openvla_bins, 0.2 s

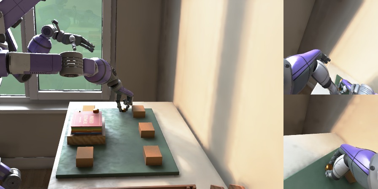R -93 73 1678, -5 95 31, 83 -13 54, 10, tips 15 29 124, 16 63 125, 7 44 71, -10 40 63. L -314 -253 1747, 60 65 -47, -72 18 -67, 96, tips 15 12 123, 21 -106 124, 4 -106 125, -13 -107 122. Base. Camera 625, 5 -95 -31

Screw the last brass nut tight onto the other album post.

128 128 128 128 128 128 0 128 128 128 128 128 128 128 128 126 128 128 127 128 128 128 128 128 128 255 128 128 128 128 128 128 128 128 128 128 128 128 128 128 128
